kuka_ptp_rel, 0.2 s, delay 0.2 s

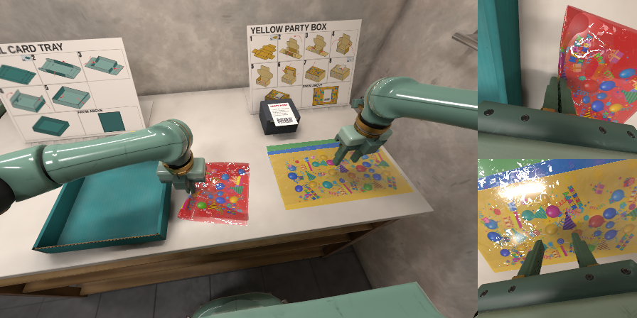R joints 97 68 -102 108 111 -92 65, 457 -363 849, -1 -1 -100, 6 -100 1, 47. L joints 79 28 -89 103 101 -103 102, 453 92 796, 1 0 -100, -11 -99 0, 2. Torso joints 266. Base. Head -8 53. Camera 170 -10 1293, 60 -8 -80, -14 -99 0

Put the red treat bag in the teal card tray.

R: PTP_REL {A1 0.01, A2 0.07, A3 0.00, A4 0.10, A5 -0.03, A6 0.00, A7 0.04}
L: PTP_REL {A1 2.99, A2 0.85, A3 0.17, A4 2.19, A5 3.69, A6 -1.79, A7 1.85}
L: GRIP(4.0)
